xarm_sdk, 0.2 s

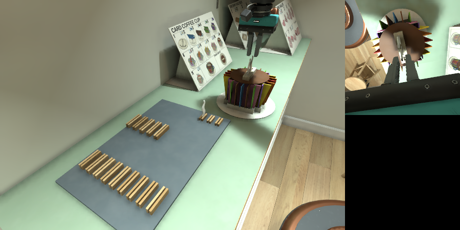R 494 -352 210, 0 0 -100, 97 -22 0, 14. Camera 502 420 462, 31 -76 -57, -94 -34 -5
arm.set_servo_cartesian([493.8, -351.6, 210.4, -179.9, 0.2, 77.1])
arm.set_gripper_position(109)

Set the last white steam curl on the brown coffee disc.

arm.set_servo_cartesian([524.4, -316.8, 237.7, -179.9, 0.1, 77.1])
